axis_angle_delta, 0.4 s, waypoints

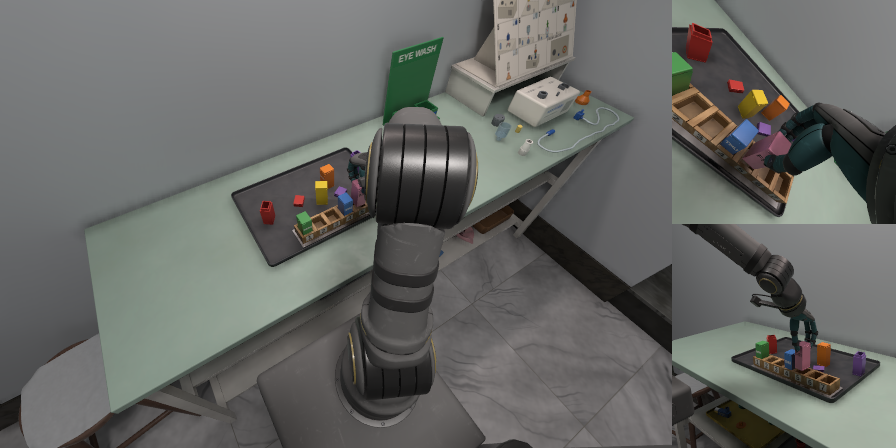R 436 -211 112, 0 0 -100, 100 0 0, 27, tips 13 18 105, 18 58 105, 4 58 106. Base. Camera 3 120 666, 51 -31 -80, -52 -86 0

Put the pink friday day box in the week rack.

position: 0.2 0.1 -1.8; rotation: -0.78 0.45 -0.45 1.1; gripper: 1.2; thumb: -0.1 1.4 -0.3; index: 0.0 -0.7 -0.2; middle: 0.0 -0.6 -0.1
base: 0.0 0.0 0.0
